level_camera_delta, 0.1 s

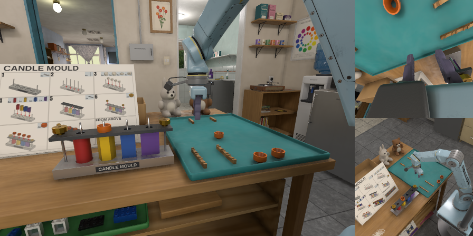R 60 125 547, 0 100 0, -2 0 -100, 41. Base. Camera 232, 0 25 97, 100 1 0

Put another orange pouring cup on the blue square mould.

R535519518500500500500 B500500500
